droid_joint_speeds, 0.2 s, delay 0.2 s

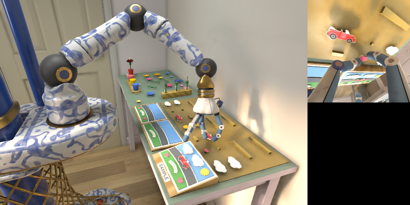R joints -24 60 -52 95 34 47 63, 530 -167 42, -9 -31 -95, -12 -94 32, 79, tips 0 -1 143, 26 15 147, -97 56 127. Torso joints 528. Base. Camera 191 -660 470, 25 86 -44, 96 -29 -3

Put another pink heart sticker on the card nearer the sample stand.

[-0.60, -0.27, -0.05, 0.69, 0.02, -0.26, 0.18, 0.45, 0.000, 0.000, 0.000, 0.000, 0.000, 0.000, 0.000, 0.000, 0.000, 0.000, 0.000, 0.000, 0.00]
